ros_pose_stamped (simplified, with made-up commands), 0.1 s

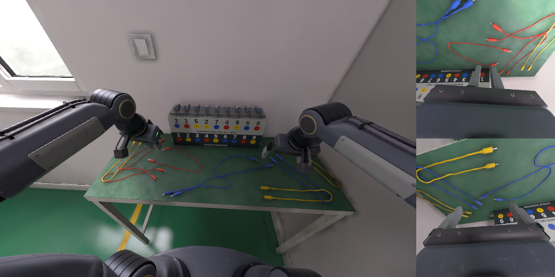R 400 -236 957, 35 -4 -94, 12 99 0, 110. L 411 228 973, 37 -6 -93, 16 99 0, 22. Base. Camera 54 6 1335, 75 5 -66, 6 -100 0
right_pose: {position: {x: 0.4001, y: -0.2364, z: 0.9570}, orientation: {x: 0.061, y: 0.982, z: -0.009, w: 0.178}}
right_gripper: {position: 0.1100}
left_pose: {position: {x: 0.4115, y: 0.2278, z: 0.9734}, orientation: {x: 0.077, y: 0.979, z: -0.014, w: 0.188}}
left_gripper: {position: 0.0218}
base: {forward: 0.0000, left: 0.0000, turn_left: 0.000}

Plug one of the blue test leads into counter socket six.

right_pose: {position: {x: 0.4268, y: -0.2288, z: 0.9283}, orientation: {x: 0.210, y: 0.964, z: -0.033, w: 0.156}}
left_pose: {position: {x: 0.4645, y: 0.2183, z: 0.9439}, orientation: {x: 0.146, y: 0.978, z: -0.020, w: 0.146}}
base: {forward: 0.0001, left: -0.0003, turn_left: 0.000}
